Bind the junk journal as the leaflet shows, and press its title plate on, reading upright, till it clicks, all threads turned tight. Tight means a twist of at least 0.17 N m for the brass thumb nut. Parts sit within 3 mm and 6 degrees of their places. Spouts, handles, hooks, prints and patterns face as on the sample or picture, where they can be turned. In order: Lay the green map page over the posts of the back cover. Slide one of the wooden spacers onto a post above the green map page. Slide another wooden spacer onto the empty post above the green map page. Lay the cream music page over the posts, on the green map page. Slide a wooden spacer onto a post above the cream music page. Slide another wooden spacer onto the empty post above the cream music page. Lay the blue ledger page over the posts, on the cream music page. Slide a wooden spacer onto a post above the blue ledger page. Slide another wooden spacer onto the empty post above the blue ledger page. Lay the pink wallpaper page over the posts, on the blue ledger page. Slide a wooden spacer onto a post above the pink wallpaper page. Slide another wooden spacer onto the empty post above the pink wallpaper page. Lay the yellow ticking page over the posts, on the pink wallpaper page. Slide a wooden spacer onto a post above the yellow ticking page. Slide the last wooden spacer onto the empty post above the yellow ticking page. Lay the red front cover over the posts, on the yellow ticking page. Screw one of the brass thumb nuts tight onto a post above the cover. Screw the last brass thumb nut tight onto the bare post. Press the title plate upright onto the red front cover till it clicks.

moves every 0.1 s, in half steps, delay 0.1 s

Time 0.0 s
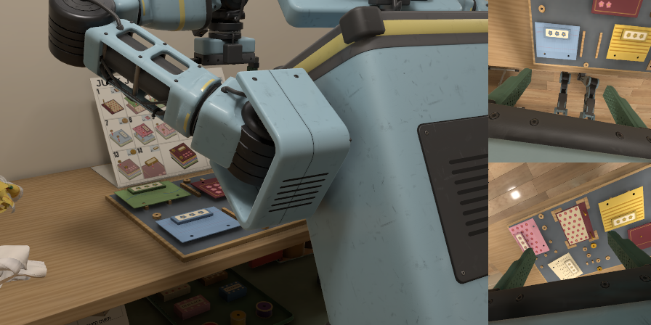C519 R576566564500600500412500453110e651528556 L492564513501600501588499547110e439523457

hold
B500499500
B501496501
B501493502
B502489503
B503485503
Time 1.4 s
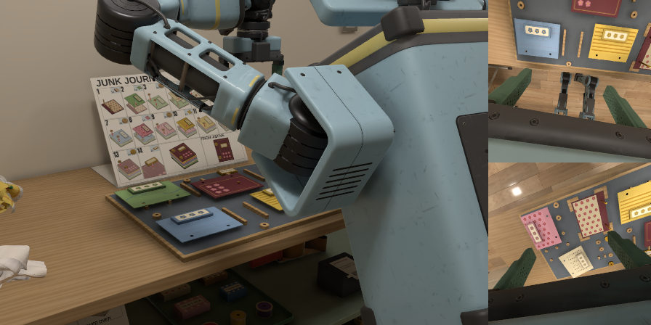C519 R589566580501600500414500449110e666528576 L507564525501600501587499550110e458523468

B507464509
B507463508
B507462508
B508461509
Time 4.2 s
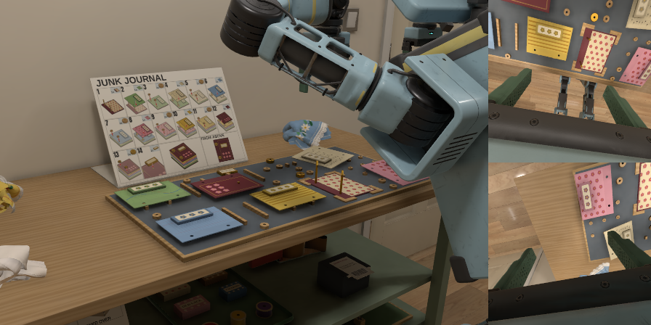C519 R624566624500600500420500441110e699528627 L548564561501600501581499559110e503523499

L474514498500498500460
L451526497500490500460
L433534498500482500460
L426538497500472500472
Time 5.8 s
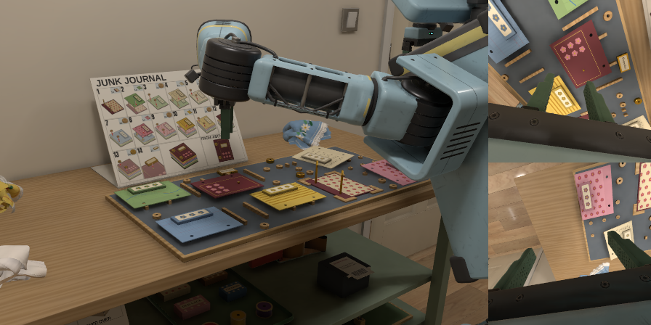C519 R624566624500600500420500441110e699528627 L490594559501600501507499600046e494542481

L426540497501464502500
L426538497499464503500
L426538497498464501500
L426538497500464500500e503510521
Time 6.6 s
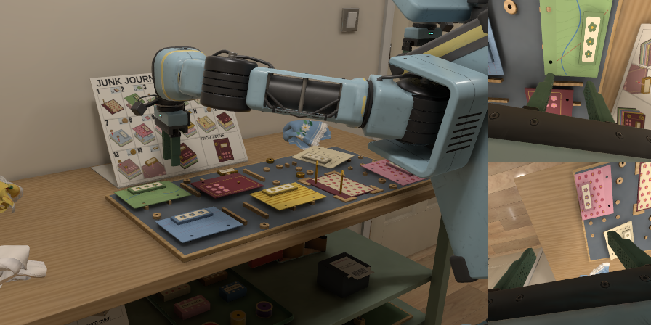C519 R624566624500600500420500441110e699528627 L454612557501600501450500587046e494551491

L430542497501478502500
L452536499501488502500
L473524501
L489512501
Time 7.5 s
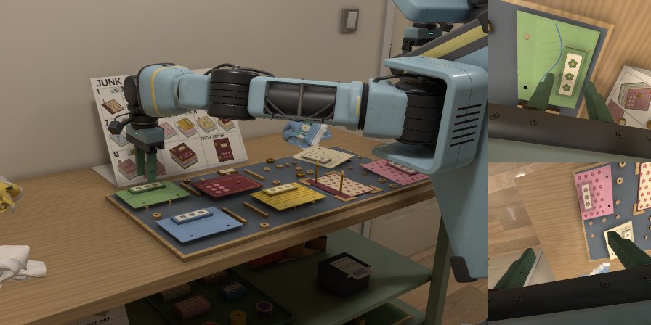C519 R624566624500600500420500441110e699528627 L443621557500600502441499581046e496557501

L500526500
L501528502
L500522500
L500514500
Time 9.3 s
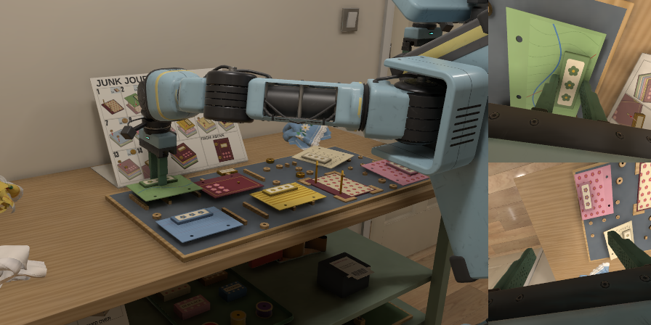C519 R624566624500600500420500441110e700528627 L455622559500600502446498584033e494555491

L598486517499536498500
L599488519499538498500
L596490518499538498500
L596488518499538498500
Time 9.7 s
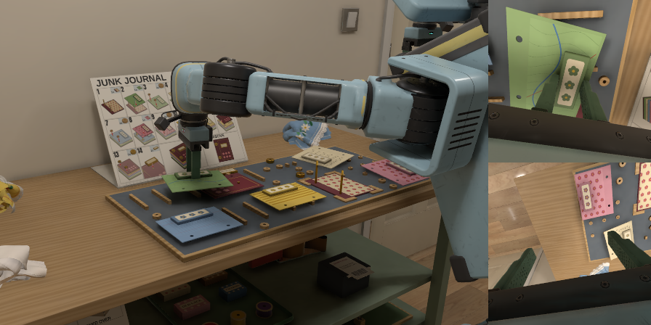C519 R624566624500600500420500441110e700527627 L477619563500600501471499596033e494552488

L596486518500538500500
L597486520500538500500e503486514
L595488519499538498500e504488520
L595488519499538498500e505490527
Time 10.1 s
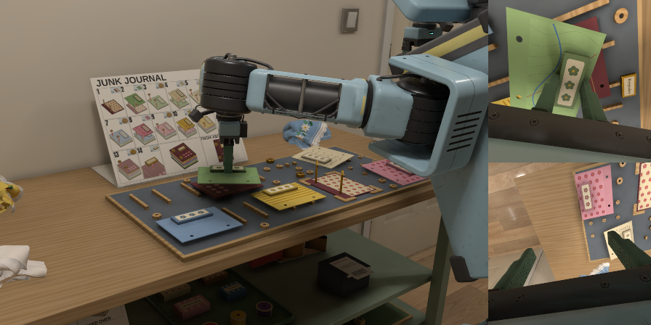C519 R624566624500600500420500441110e700528627 L498617567500600501500499600033e494549491

L595486519501538497500e506490528
L596488518501538497500e509490538
L596488518500538500500e511488542
L595488519500538500500e514488547
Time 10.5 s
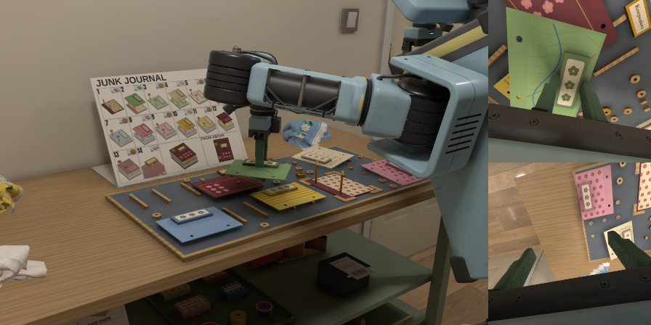C519 R624566624500600500420500441110e699528627 L519614571501600501529499596033e496547499

L595486519500538500500e517488552
L595488519500536500500e521490555
L596488518499536498500e524492557
L596488518499538498500e528492560
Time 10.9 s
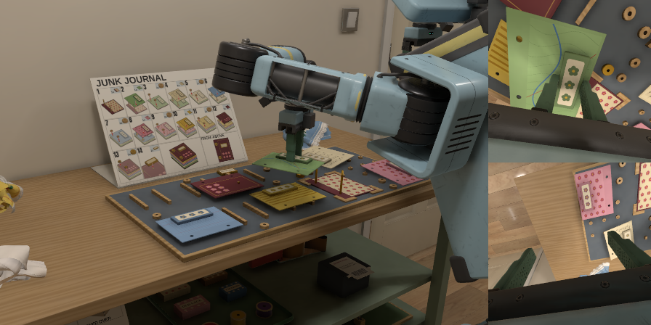C519 R624566624500600500420500441110e699527627 L540611575500600501555499584033e501545511

L596488518502538499500e532492560
L595490519502536499500e539492563
L592494518500528500500e544490565
L584498516500520500500
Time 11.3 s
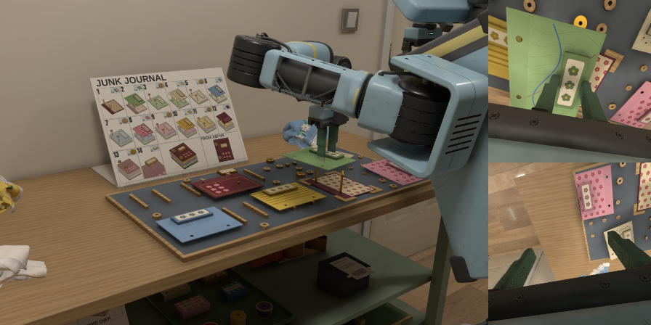C519 R624566624501600500420500441110e699528627 L561609579501600501576499565033e509543525

L559506511502512499500
L531514506
L511510503
L503504501
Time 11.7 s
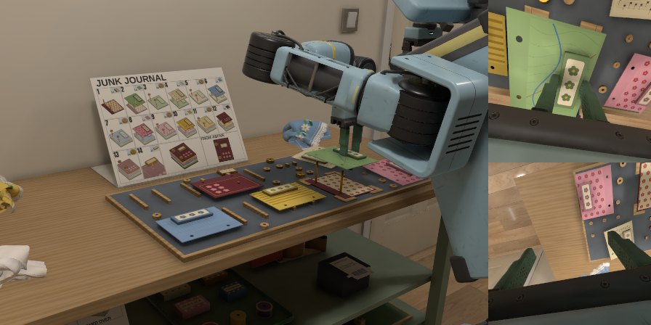C519 R624566624500600500420500441110e699528627 L573611581501600501580498559033e514544531

hold
hold
L500508500
L498514501497500499500
L498518501
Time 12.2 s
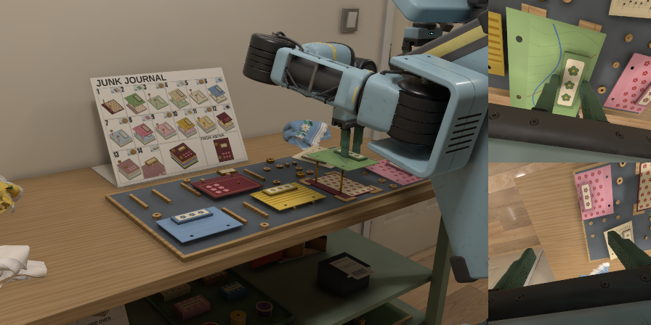C519 R624566624500600500420500441110e699528627 L573612582501600501580498560033e514545531

L500520500
L500534500
L499548498
L500556500
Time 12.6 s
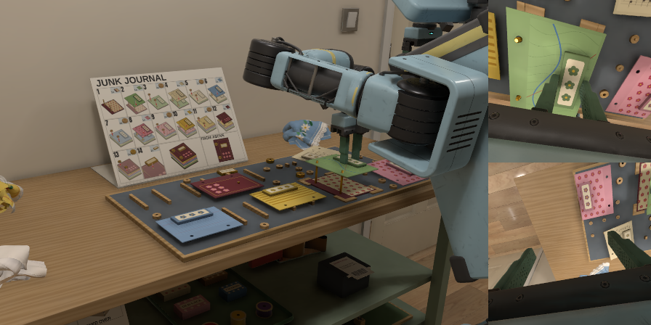C519 R624566624500600500420500441110e700528627 L573618582502600500580499560033e514549532

L500556500
L500542500
L500524500
L500508500
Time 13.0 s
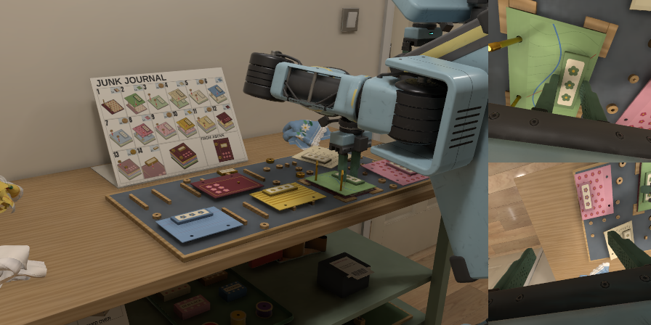C519 R624566624500600500420500441110e699528627 L572629582502600500580499560033e514555533

hold
hold
L500502500500500500510
hold
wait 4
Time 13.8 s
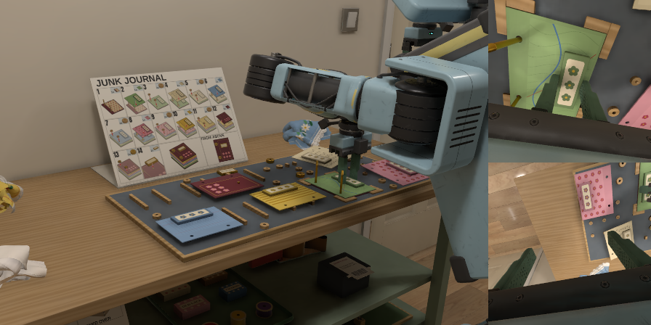C519 R624566624500600500420500441110e699528627 L572629582501600500580499560040e514555533

hold
hold
R495504498500500500460 L500494500
R486510496500500500460 L500482500
R473520492500502500460 L500460500e502472499
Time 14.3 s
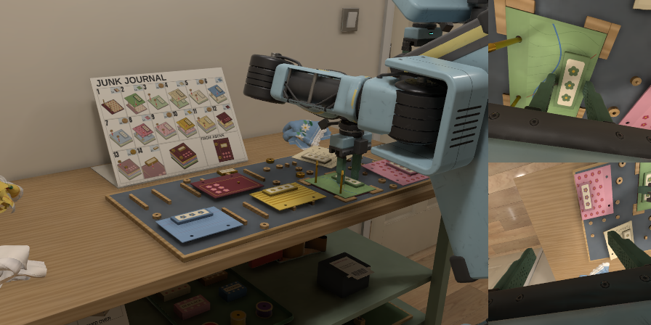C519 R623566624500600500420500441101e698528627 L573628582501600500580499560043e514554533

R456534485500506500460 L500436500e499458494
R439546481500512500460 L493428499e496460489
R428552476500518500467 L479436500e489464481
R422558474500522500500 L453456498498498501488
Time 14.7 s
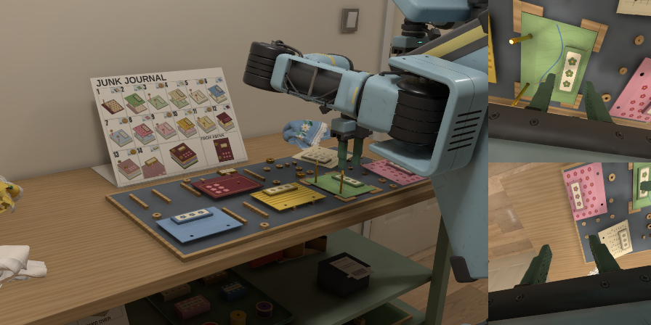C519 R612575620501600500416501446043e687528629 L571615582501600501580499560043e513545530

R422558474500522500500 L426474497
R423556476501522502500 L405490497500498500500
R423556476501522502500e422510499 L396504497500496500500
R425558475500522500500e422510495 L396512497
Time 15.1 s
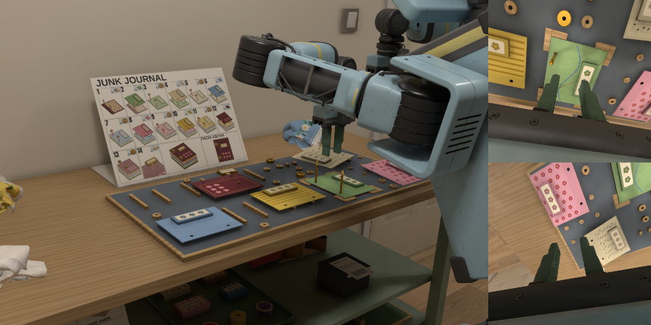C519 R595587615501600500408501461032e669530630 L554610581501600500579499561031e505545519

R425558475498522501500e420516491 L396514497500498500500
R422558474499522503500 L396514497500496500500
R422556474501522502500 L395514496501496502500
R425556475501522502500 L395512496501496502500
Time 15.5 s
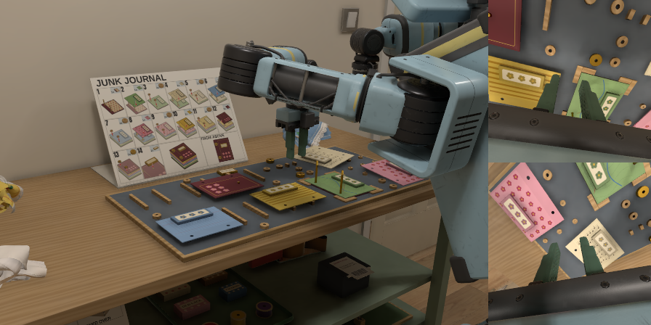C519 R579600609500600500403500477032e651535627 L531613581501600500578499563031e499548509

R425558475500520500500 L396512497e487508468
R423558476500520500500 L397514499500496500500e491506475
R425558475501522502500 L394514498
R430556476501520502500 L393514497501496502500
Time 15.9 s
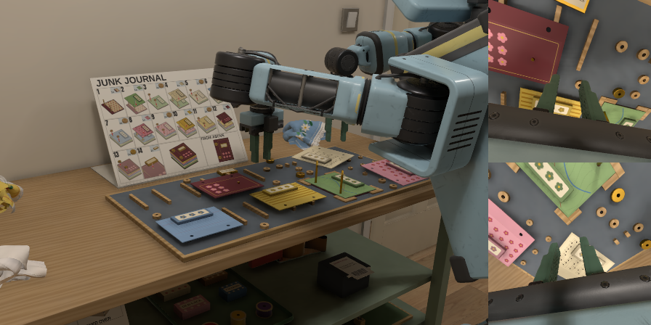C519 R562613603501600500400501493032e633543621 L508616580501600501576498565031e497551503

R438554479501514502500 L396512497501496502500
R453544485501508502500e456526469 L396512497501496502500
R473532492 L397512499
R487516498500502500500 L402514499501498502500
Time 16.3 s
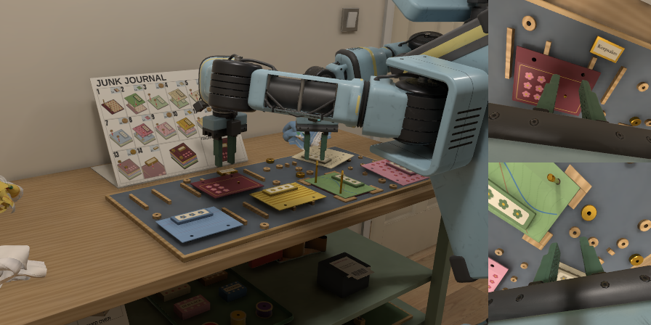C519 R551623599500600500400500502032e624548615 L487618579501600501574498567031e497553502

L409514500501498502500
R500502500 L429516500
L457518501498498501500
L479514500
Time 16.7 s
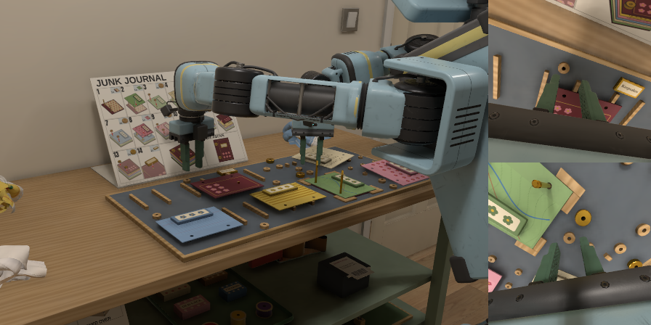C519 R549625599500600500400500503032e622550614 L467622578501600501573499568031e499558509

hold
L498500501
hold
hold
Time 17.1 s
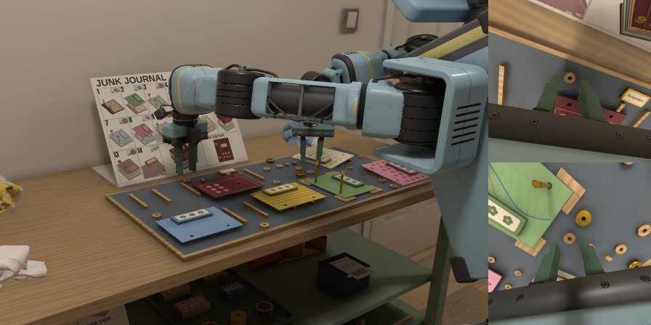C519 R549625599500600500400500503032e622550614 L465624578500600501573499568031e499559509

hold
R500508500
R500518500
R500526500499498503500
R500526500
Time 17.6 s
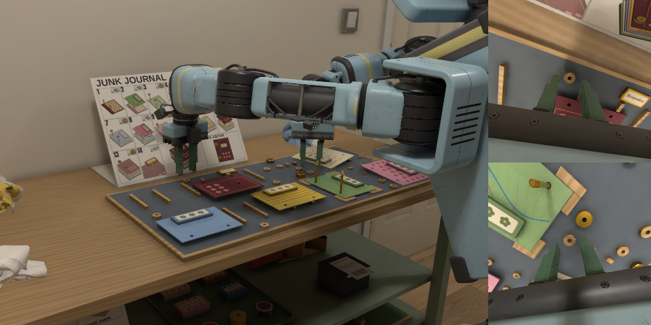C519 R549629599499600500400499503032e622552614 L465624578500600501573499568031e499559509

R502522499500500500500
R500516500
L500500500
hold
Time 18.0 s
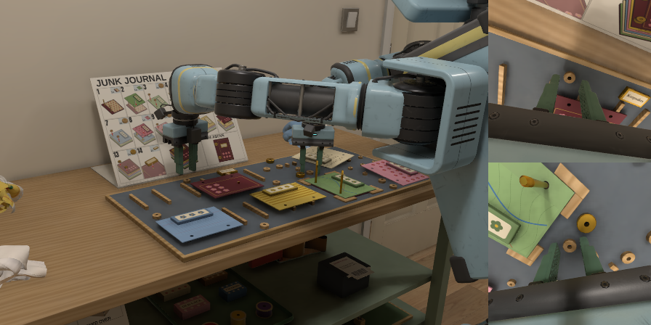C519 R549632599499600500400500503032e622554614 L465624578500600501573499568031e499559509

R500500500500500500469
hold
hold
hold
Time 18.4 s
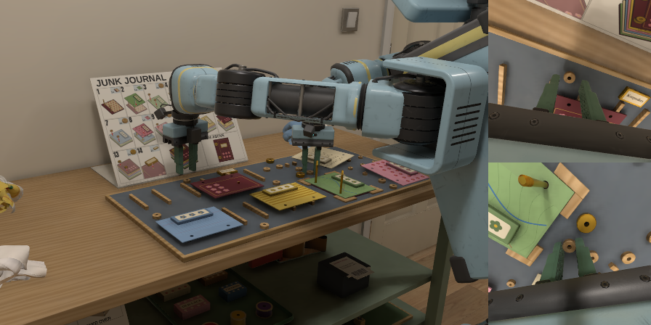C519 R549632599499600500400500503019e622554614 L465624578500600501573499568031e499559509

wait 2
R501490497
R502476495
R500456484
R502442470e500462496
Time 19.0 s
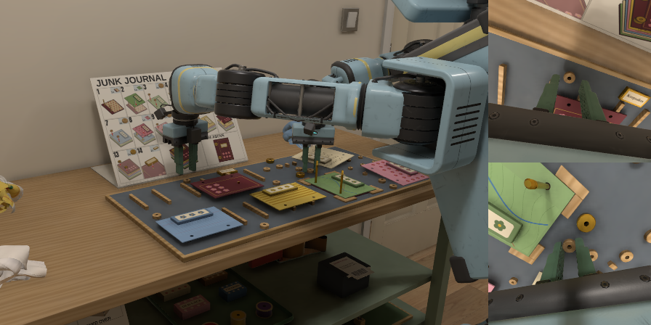C519 R549629598499600500400499503019e623551614 L465624579500600501573499568031e499559509

R503432451e494454489
R505432438e492454486
R504440436e490460482
R502450442e489464481
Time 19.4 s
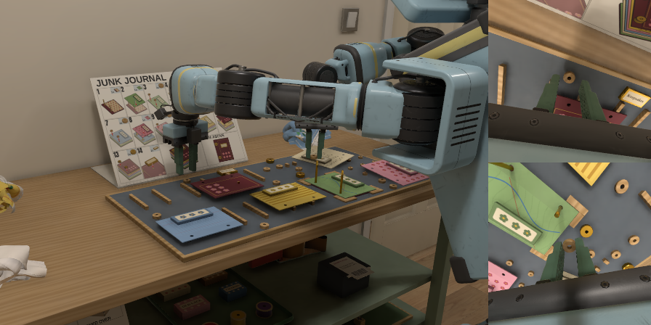C519 R550614587499600500400499503019e622541611 L465623578500600501573499568031e499558510

R504470457e493480488
R504484473
hold
hold
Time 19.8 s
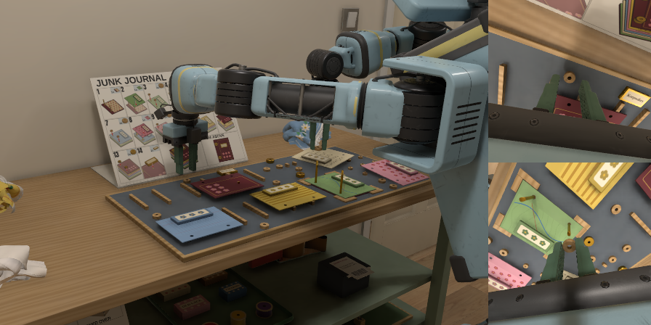C519 R551608578500600500400500503019e621538609 L465623578500600501573499568031e499558510

hold
hold
R499512498502500499500 L500508500
R499524498 L498518501503500501500
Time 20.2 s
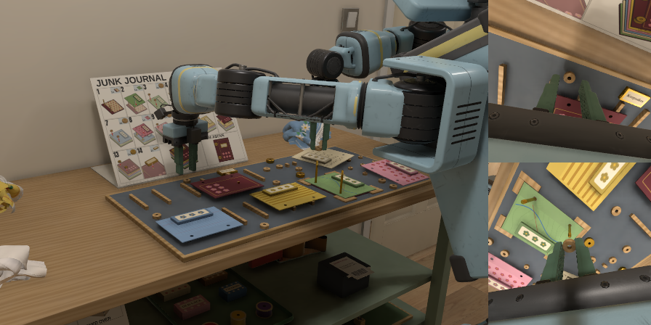C519 R551609578500600500400500503019e620539609 L465624579500600501573499568031e499559510

R499530498 L498526501
R498530501 L500526500
R499526503 L501522502
R501524502 L501514502500500500469
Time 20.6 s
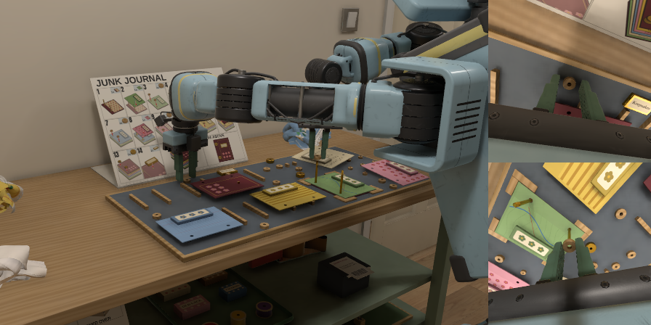C519 R550615578500600501400500503019e619542609 L465629579500600502573499568031e499561510

R500532500 L500508500
R500544500
R500554500e491522496
R500556500
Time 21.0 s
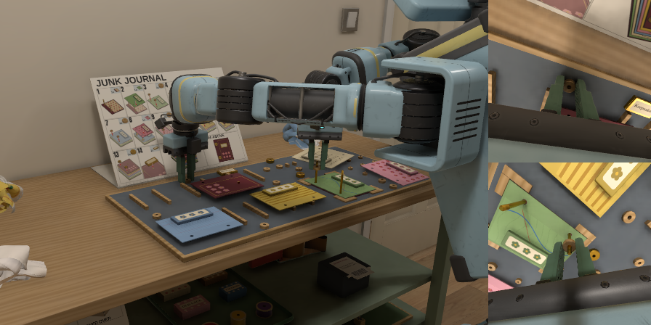C519 R551625578500600500400500503019e618547609 L465630579500600502573499568018e499562510

R500540500
R500524500
hold
hold
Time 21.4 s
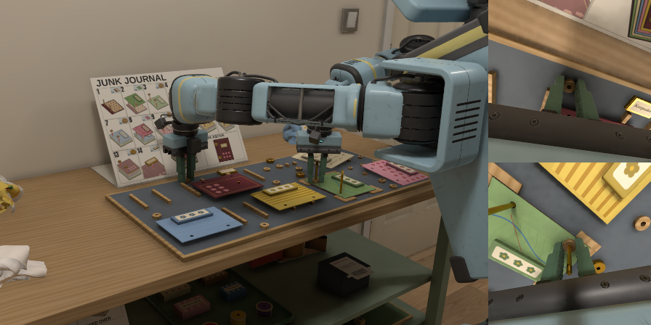C519 R551631578500600501400500503019e617550609 L465630579500600502573499568018e499562510

hold
R500502500500500500513
hold
hold
hold
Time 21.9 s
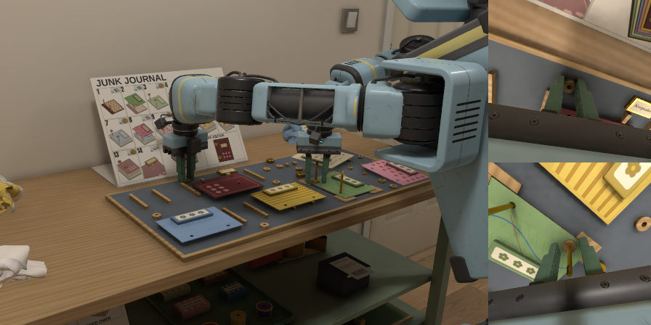C519 R551631578500600501400500503032e617550609 L465630579500600502573499568018e499562510

R500496500
R500486500
R500472500 L500500500
R500450500 L500490500
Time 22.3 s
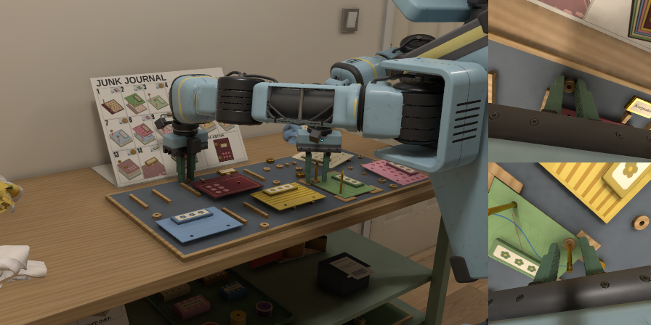C519 R551629578500600501400500503032e618550609 L465630579500600502573499568018e499562510

R499430503 L504476500
R500432512500496500500 L523458497e491468480
R504446528499492498515 L548448492
R508470557501484497500 L573454488
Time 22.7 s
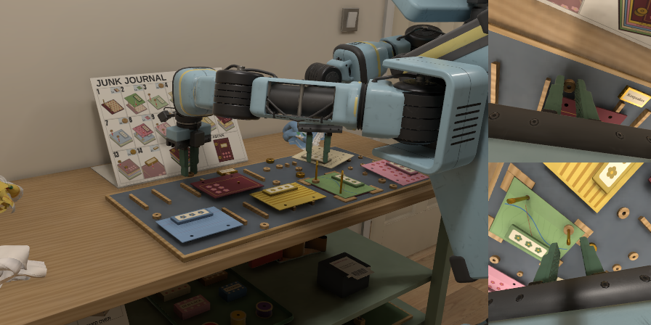C519 R551614581500600500400500500041e621542610 L470622578500600502573499568018e498556505

R512492580503474496500 L592466484
R511508587503468494500e520508521 L600476482
R510516586503466494500e515508515 L604482482
R509516570502464495500 L606484481
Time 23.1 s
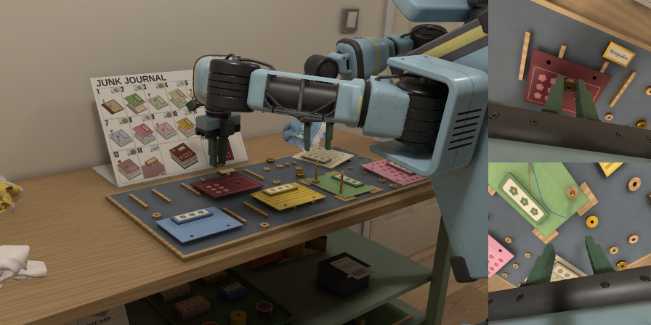C519 R553615599504600503403504477047e625544615 L491616574499600502573499568018e495551497

R508514557502464495500 L606484481
R507512551503464494500 L604484482
R506514549502464492500 L604486482e503484505
R506514549501464493500 L605484484499500498500e506480515
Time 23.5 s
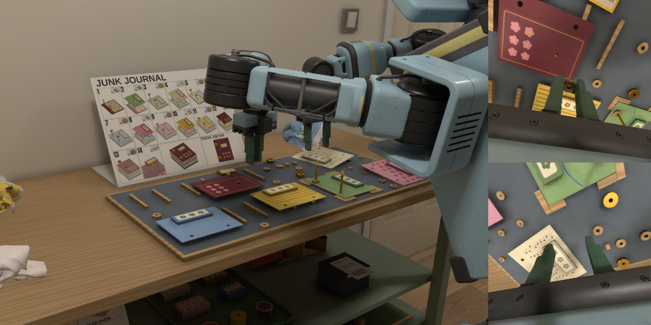C519 R554617611508600506413509452047e626547616 L515613570500600502573499568018e495548495

R506514549501464493500 L603482485e507482521
R507516551502466495500 L605484484e508488527
R505518547500472496500 L605484484499500498500e512486534
R505520538500482496500 L602484483e514484538
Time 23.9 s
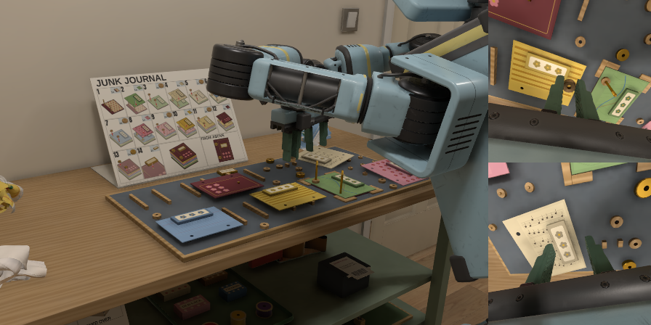C519 R556620621510599508426513434047e626549617 L535610567500600501573499568018e496546499

R504518525 L602484483e517482543
R501508511 L596486484e521480548
L585490485
R500502500 L561498490
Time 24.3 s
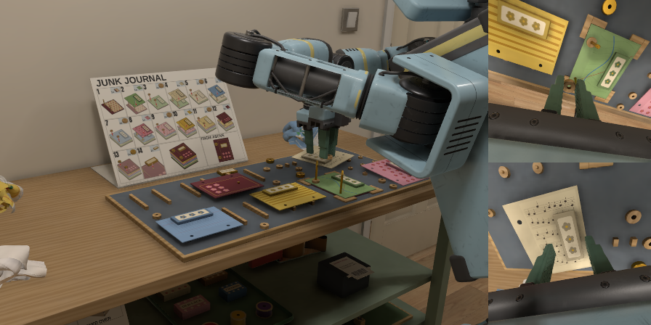C519 R556624625511599508430514430047e626552617 L559606563500600501573499568018e502541511

L536500494
L516502496
hold
hold
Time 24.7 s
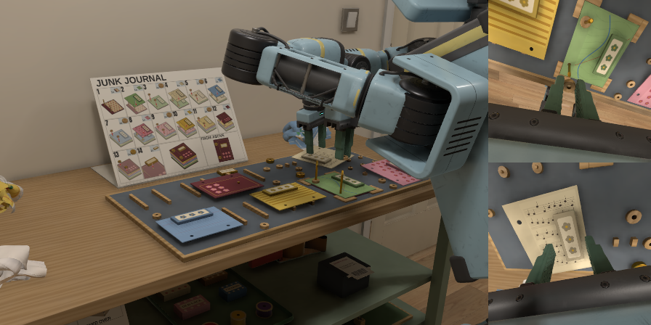C519 R556623625511599508430514430047e626552617 L564606562501600501573499568018e503541514

hold
R500510500 L498512501
R501520502498498501500 L498524501
R501526502 L499530503
R502526504 L499530503
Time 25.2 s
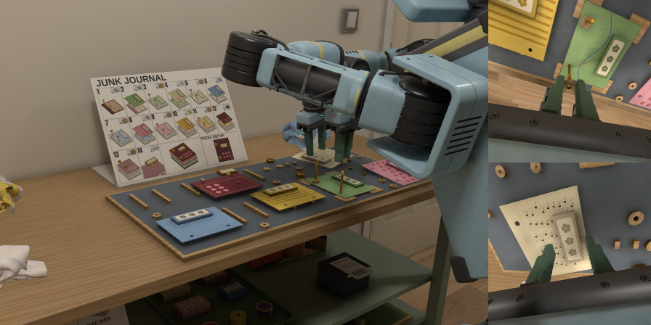C519 R556626626511599508431513429047e626554617 L563610562501600501573499568018e503543515

R503520501 L500526500
R503514501500500500482 L500522500
L500532500e500510504
R500504500 L500550500
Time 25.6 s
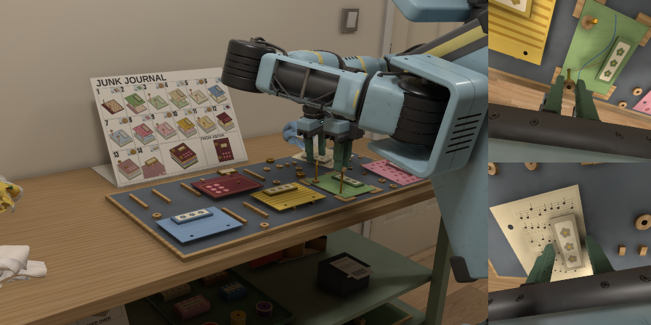C519 R557630626511599508431513429037e626556617 L563616562501600501573499568018e503546516

L500556500
R500500500 L502554499
L500540500
L500524500
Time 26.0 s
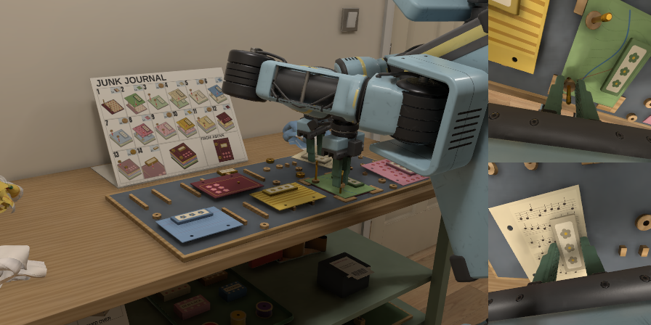C519 R557630626511599508431513429033e626556617 L564627562501600500573499568018e503553518

hold
hold
L500502500500500500513
hold
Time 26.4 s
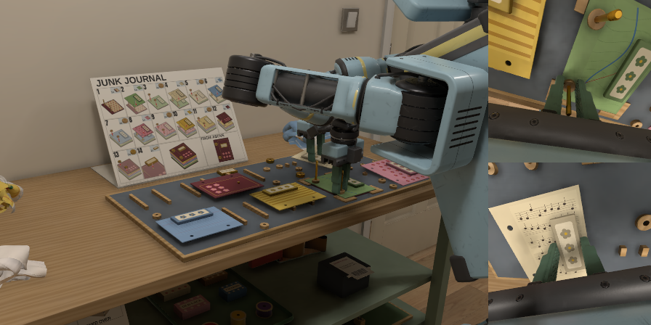C519 R557630626511599508431513429033e626556617 L563629562501600501573499568019e503553518

hold
hold
R500498500 L500496500
R500488500 L500486500
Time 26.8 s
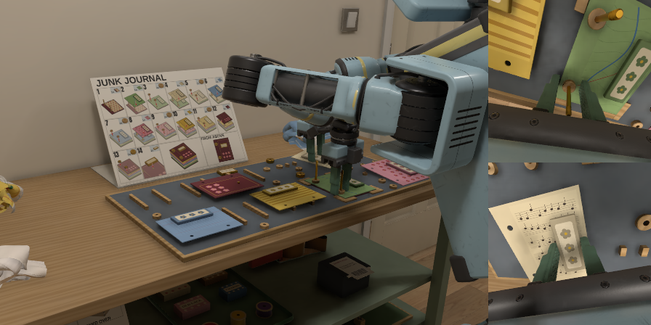C519 R557630626511599508431513429033e626556617 L564629562501600501573499568031e503553518

R500474500500498500500 L498470501
R502460495500490500500 L497446499
R504456486497482499500e509468504 L496428497e498454488
R505464484496472497500 L480434493
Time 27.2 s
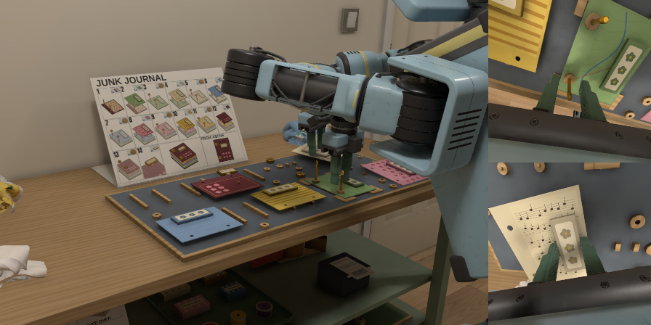C519 R557623625510599508436513424033e627551618 L563618562501600501573499568031e503547515

R507478483495466498500 L457450484498498501500
R505486484495464498500 L428472473498492501500
R505488484495462498500 L406490465500486500500
R504488482496462497500 L397504461500484500500e471508397
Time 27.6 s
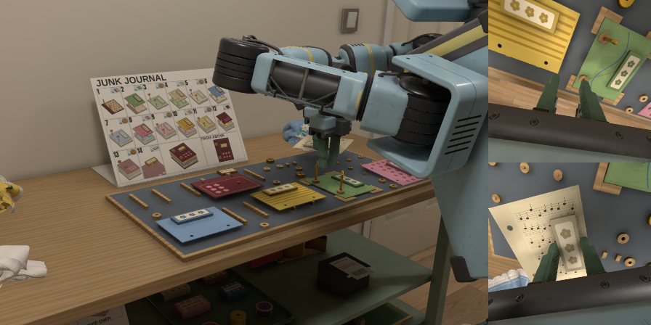C519 R558619621509599507459510409033e629549619 L548611557500600501569499572031e497545500

R506490481497464499500e505492504 L398510460500486500500
R507492483496464500500e509488504 L399510461500486500500
R505490484496462500500e506490503 L398510462500484500500
R507496480495462498500e505498504 L398514462498484501500
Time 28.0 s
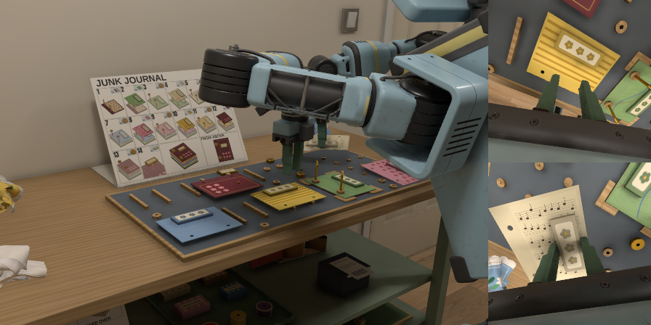C519 R560617617508599506487508401033e631547620 L526613548501600501560499580031e494547478

R507494480496464497500e506496503 L397514461498484501500
R507492483496464497500e506498503 L396510463501484502500
R506494481496462500500e506494503 L396510463501484502500
R507496480496462500500e505498504 L397512461500484500500
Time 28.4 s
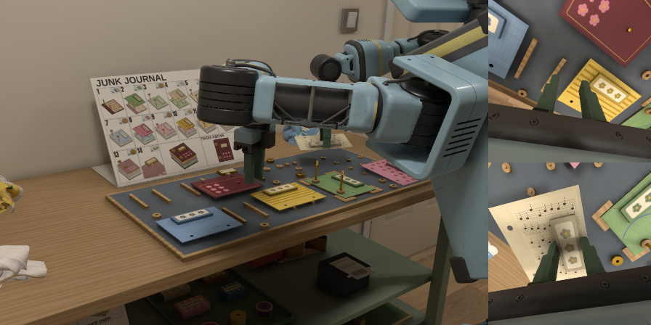C519 R561616613507600505516504401033e633547621 L503616540500600501550499587031e494551463

R507492483497464499500e506498503 L398510462500484500500
R507498483496464497500e504502503 L399514461498484501500
R506496481496462500500e504498503 L396510463499484503500
R507498480496462500500e507502505 L397514461500484500500
